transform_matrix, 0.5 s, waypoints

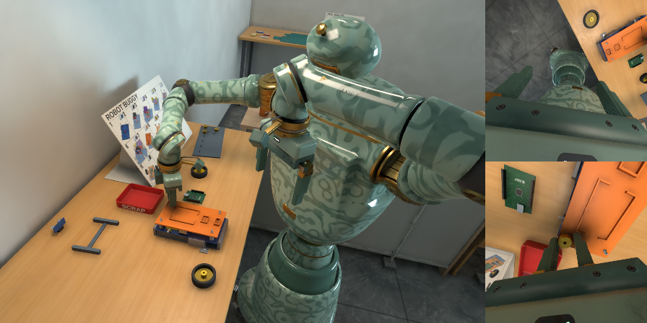R 443 -226 80, 0 -1 -100, 22 98 0, 27. L 333 102 350, 0 0 -100, 0 -100 0, 110. Base. Camera 682 445 728, -49 -66 -57, -84 54 9
right matrix: -0.976 0.216 0.005 0.443 0.216 0.976 -0.005 -0.226 -0.006 -0.004 -1.000 0.080; gripper: 0.027
left matrix: 1.000 0.001 -0.001 0.333 0.001 -1.000 0.000 0.102 -0.001 0.000 -1.000 0.350; gripper: 0.110
base: 0.000 0.000 0.000

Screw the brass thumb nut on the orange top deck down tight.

right matrix: -0.556 -0.831 0.006 0.442 -0.831 0.556 0.000 -0.225 -0.003 -0.005 -1.000 0.080
